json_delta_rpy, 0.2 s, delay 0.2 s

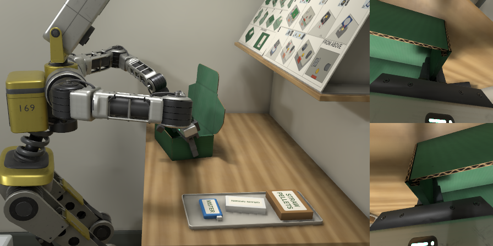R 476 -80 805, 34 1 -94, -1 100 0, 9. L 469 150 819, 36 1 -93, -2 100 0, 9. Base. Camera 5 -1335 1356, 31 90 -31, 95 -31 3

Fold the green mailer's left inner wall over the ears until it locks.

{"right": {"grip": 0.06}, "left": {"position": {"x": 0.0, "y": 4.1, "z": -8.4}, "rotation": {"roll": 0.3, "pitch": 0.3, "yaw": 0.2}, "grip": 0.07}}
